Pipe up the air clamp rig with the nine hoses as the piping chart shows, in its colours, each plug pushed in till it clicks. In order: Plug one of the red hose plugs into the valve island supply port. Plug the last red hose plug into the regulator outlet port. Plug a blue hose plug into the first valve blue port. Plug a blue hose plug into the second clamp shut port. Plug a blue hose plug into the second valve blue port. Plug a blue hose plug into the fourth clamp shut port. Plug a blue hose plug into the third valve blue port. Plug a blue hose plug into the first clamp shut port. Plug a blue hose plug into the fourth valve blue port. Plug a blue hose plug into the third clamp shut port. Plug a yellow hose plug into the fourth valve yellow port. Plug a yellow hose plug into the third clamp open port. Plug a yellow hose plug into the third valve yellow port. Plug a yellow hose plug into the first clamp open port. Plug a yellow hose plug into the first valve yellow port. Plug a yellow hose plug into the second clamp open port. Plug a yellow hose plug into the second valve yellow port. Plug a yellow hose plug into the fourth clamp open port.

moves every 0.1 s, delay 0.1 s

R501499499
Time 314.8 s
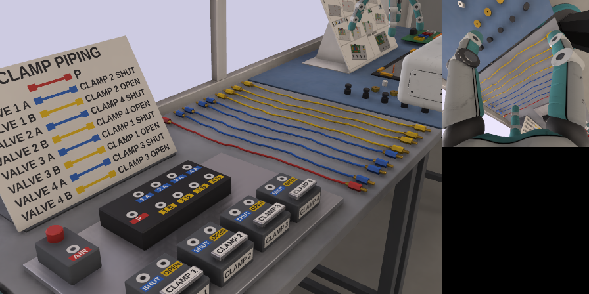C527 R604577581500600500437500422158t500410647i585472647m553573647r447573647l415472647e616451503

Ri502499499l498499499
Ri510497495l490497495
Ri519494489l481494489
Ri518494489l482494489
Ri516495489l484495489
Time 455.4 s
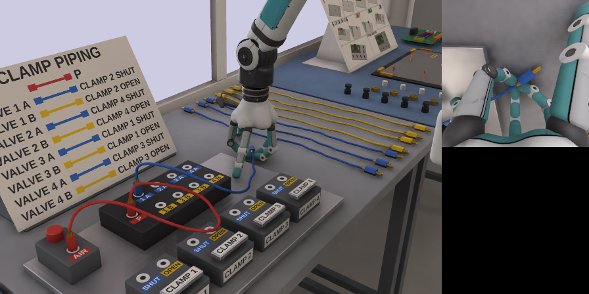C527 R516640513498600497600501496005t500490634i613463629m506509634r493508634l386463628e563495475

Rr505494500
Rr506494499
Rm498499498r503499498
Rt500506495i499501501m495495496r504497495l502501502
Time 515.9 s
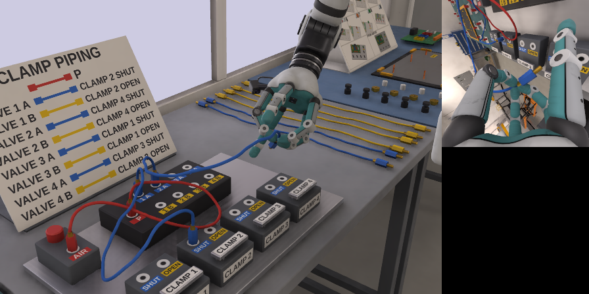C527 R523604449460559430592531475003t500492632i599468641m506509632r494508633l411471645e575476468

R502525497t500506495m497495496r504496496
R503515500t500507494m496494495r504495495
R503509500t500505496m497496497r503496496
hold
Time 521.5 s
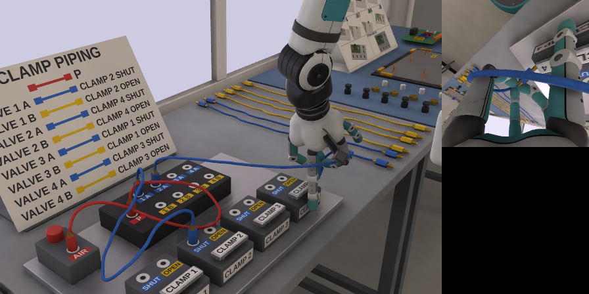C527 R548620468525591532422499562003t500492632i599468641m506509633r493507633l411471645e568467437

R497493493t500508494m496493494r506494494
R496494492t500509493m495492493r506493493
R496496492t500508494m496492494r505494494
R497497493t500507495m497493495r505495495
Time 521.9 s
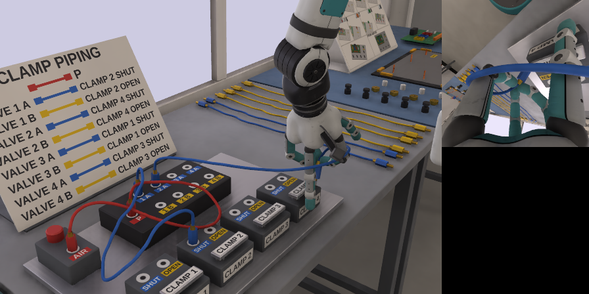C527 R546618464525591532422499562003t500493632i599468641m505509632r494508633l411471645e569466435

R497498493t500506496m498494496r504495496
R498499494t500505497m499495497r504496497
R502498500t500506496m498494496r504495496
R506497506t500507495m497493495r505494495
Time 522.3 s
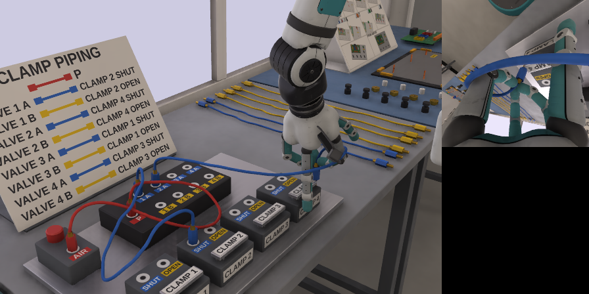C527 R545617462525591532422499562004t500492632i599468641m505510633r493508633l411471645e569466434

R506497506t500508494m497491494r506493494
Rt500509493m496491493r506492493
Rt500506495m498493495r505495495
R501499500t500505496m498494496r504496496
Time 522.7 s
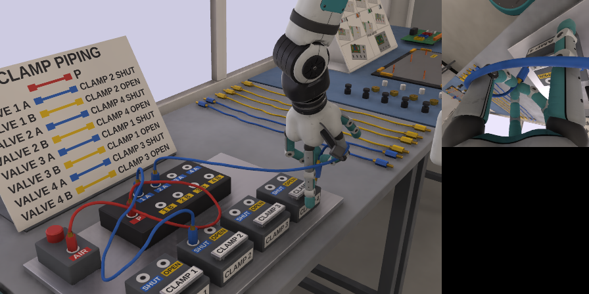C527 R546616464525591532422499562004t500492633i599468641m505510633r493508633l411471645e570465435

R501497500
R501488501
R501477501499502499500
R500474500500509499500
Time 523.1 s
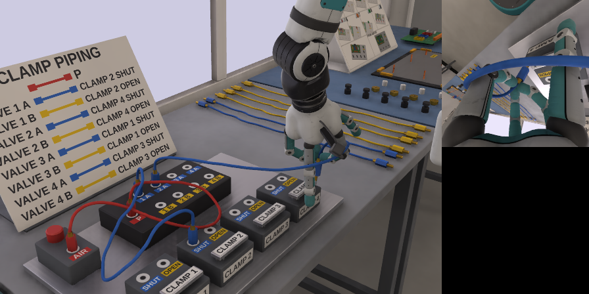C527 R546613464525591532422500563004t500492633i599468641m505510633r493508633l411471645e574462434

R497477499501516499500t500504497i502500499m499496497r503497497l498500499
R494483498501520498500i504499497l495499497
R493489498501523498500i505499497l493498496
R493493498501524498500m498495497
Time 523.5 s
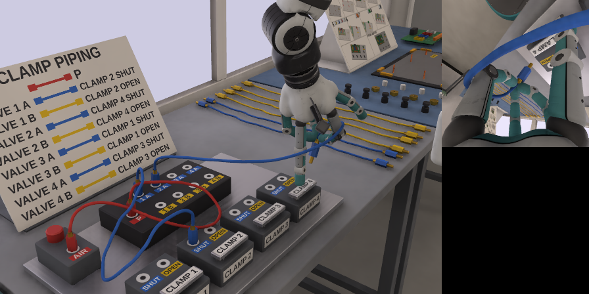C527 R544604463534590525440500580004t500492633i601467639m505510633r493508633l408470644e576461434

R493494498501525498500t500505496r504496496
R493495497501526497500m498494496
R493496497501526497500t500506496
R492496497500527498500t500506495r505495495
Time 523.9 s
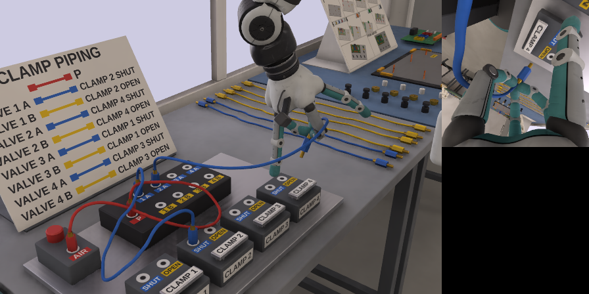C527 R541601461545588511476500597004t500492633i602467639m505510633r493508633l404469641e571465438

R493496497500528498500t500504497i503499498m499496497r503497497l497499499
R493497497500529497500i504498497l495498497
R492497496499529497500i505498496l494498497
R491497496499530497500m498495497l496499497
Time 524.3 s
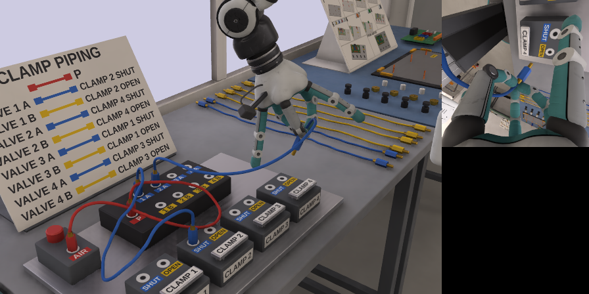C527 R537600459549586490519500598004t500492633i604466637m505510633r493508633l401468640e568469443

R491497496499531498500t500505496r504496496l498499499
R492498496498531498500m498494497l497499497
R492499496498531498500t500506495i499500501m497494496r504495495
R491499496498531498500r505495495l496499497
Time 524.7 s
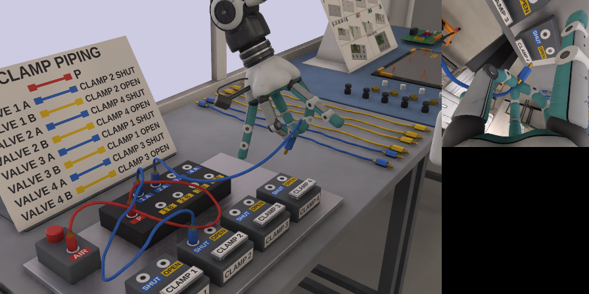C527 R532599456543584466562500578004t500492633i607465635m505510633r493508633l398467638e568471449

R492499496497531498500t500507495i498501501m497493495l497499498
R492500496497531499500i498501501r505494495l498499498
R492501496497530499500t500508494i498501501m496493494r505494494
R492503496497530500500t500508493i494502504m496492494r506493494l501500500
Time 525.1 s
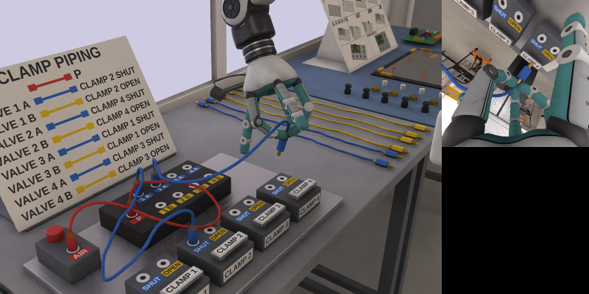C527 R527599453524581447591500541003t500492633i604466636m505509633r493508633l396466637e570471454

R493506495497529500500t500509493i494502504r506493493l504502503
R494513496498526500500i494502504m495491493l506502504
R495520497498521500500t500510492i493502504r506492493l506502504
R498523498499512500500i494502504r507492492l505502503
